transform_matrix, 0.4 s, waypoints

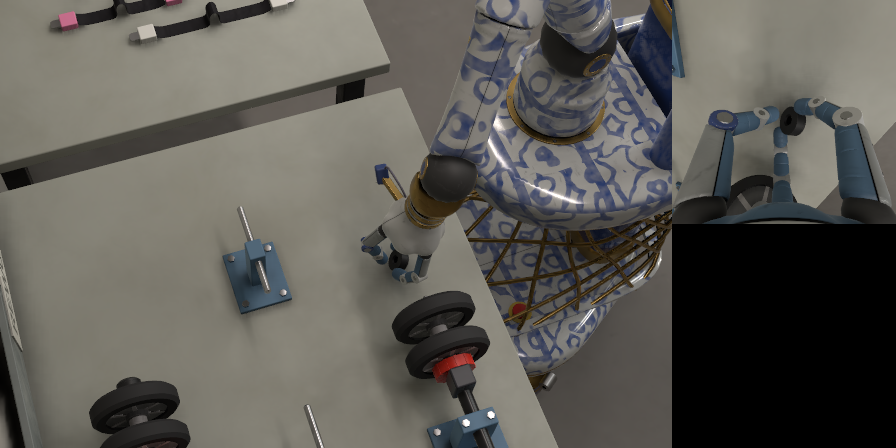R 416 165 32, 21 -7 -98, -93 30 -22, 25, tips 0 -15 143, 23 8 145, -22 7 145. Base. Camera 810 806 1537, -20 -43 -88, -93 37 3
matrix: -0.307 -0.929 0.208 0.416 -0.952 0.299 -0.068 0.165 0.000 -0.219 -0.976 0.032; gripper: 0.025; thumb: 0.000 -0.015 0.143; index: 0.023 0.008 0.145; middle: -0.022 0.007 0.145
base: 0.000 0.000 0.000

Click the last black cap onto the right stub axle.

matrix: -0.306 -0.948 0.088 0.417 -0.952 0.305 -0.033 0.165 0.005 -0.094 -0.996 0.031; gripper: 0.011; thumb: 0.000 -0.014 0.142; index: 0.010 0.006 0.140; middle: -0.009 0.005 0.141
base: 0.000 0.000 0.001
